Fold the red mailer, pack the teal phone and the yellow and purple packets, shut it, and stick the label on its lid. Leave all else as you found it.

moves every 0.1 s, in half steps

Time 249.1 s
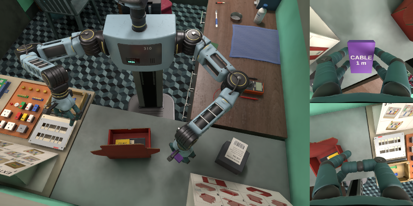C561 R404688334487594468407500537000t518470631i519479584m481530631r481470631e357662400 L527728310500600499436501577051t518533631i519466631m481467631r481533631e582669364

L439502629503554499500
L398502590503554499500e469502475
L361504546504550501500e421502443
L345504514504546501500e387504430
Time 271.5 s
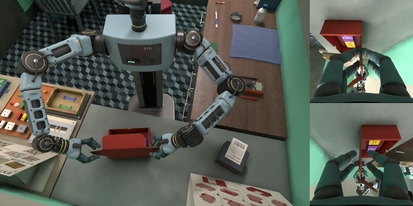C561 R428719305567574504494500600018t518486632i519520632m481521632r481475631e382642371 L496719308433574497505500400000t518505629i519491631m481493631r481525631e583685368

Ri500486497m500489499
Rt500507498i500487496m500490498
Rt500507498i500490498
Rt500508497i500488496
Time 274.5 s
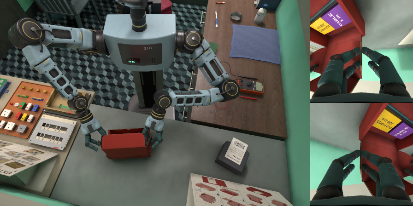C561 R433719314531575442588500548000t519492632i519506630m481508631r481475631e385619386 L491719316473574439592500460000t519507632i519492631m481493631r481525631e579691368

L499500502500500500500
R506498502498506499500e495508496 L494500504500494500500
R515498506498516499500e499508491 L485500507500484500500
R522500508498526499500e501512485 L476500508500476500500
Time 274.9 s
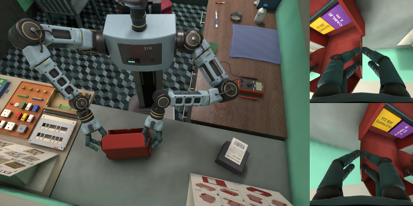C561 R434719314530575440589501545000t520492632i519506630m481507631r481475631e385620385 L490719317475575438593500463000t520506632i519492631m481493631r481525631e577691367

R529500509501530498500e503514480 L469500508499470502500
R529500507501532498500e505518474 L468500505499470502500m500496500
R530500505501530498500e504522472 L470500501500470500500m500496501
R528500500500526500500m500509503e505526470 L471500498500474500500m500497501
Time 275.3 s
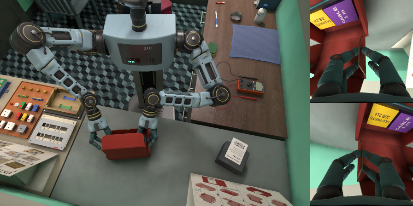C561 R439719315519575436596500528000t520493631i519507631m481502629r481475631e386622382 L485719317486574435598500479000t520506631i519492631m481493631r481525631e567694362

R529498498500522500500m500515505e502528471 L470500495500478500500i500511495
R522498498500516500500i500489495m500516505e503524475 L476500495500484500500
Rm500503501e501516485
R501500503498494499500m500496499e480516503 L499500502499506502500
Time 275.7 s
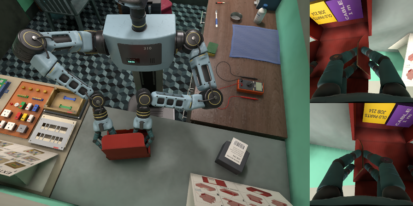C561 R442719315511575435598501518000t520494631i519508631m481515633r481475631e387625378 L482719316493575434599500490000t520506631i519491631m481492631r481526631e560695360

R487500506499474497500t499508497m500494498e445526526 L512500507499526502500
R474500507501456498500e430528544 L524500509500544500500
R466500504500444500500e445510550 L531500508500556500500
R466500500500436500500 L535500504500564500500
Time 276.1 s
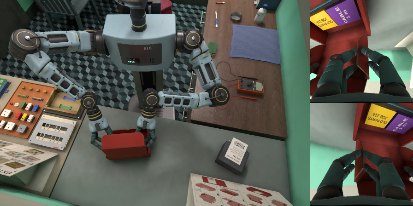C561 R440719315522575437594500533000t520494631i519508631m481510631r481475631e378629384 L484719317483575436597500474000t520505631i519490631m481492631r481526631e569693363

R467498496500432500500 L537500499499568502500e598464547
R474498495500442500500 L531498497499558502500
R484496496 L520498497499536502500
R494498500500484500500 L509498499
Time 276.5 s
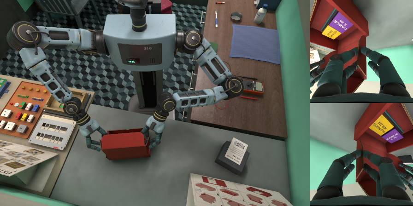C561 R435719315544575450575500566000t520494631i519509631m481509631r481475631e380623387 L489719317460575446581500441000t520505631i519490631m481492631r481525631e583688370

R497498503
hold
hold
hold
Rt500506498i500491496m500499500 Lt500494497i500509496
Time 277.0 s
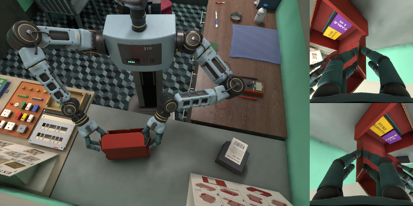C561 R434719315545575451574500567000t520494631i519508631m481509631r481475631e381623387 L489719317459574447579500439000t520505631i519490631m481492631r481525631e584688370

R500496504t500502499i500497499 L502496505t500498499i500503499
R491480514t500499500i500501500m500501500r500499500 L511480515t500501500i500499500m500499500r500501500
R479462526t500497500i500503500m500504500r500496500 L522462527t500503500i500497500m500496500r500504500
R470448536t500495500i500505500m500506500r500494500 L529448537t500505500i500495500m500494500r500506500
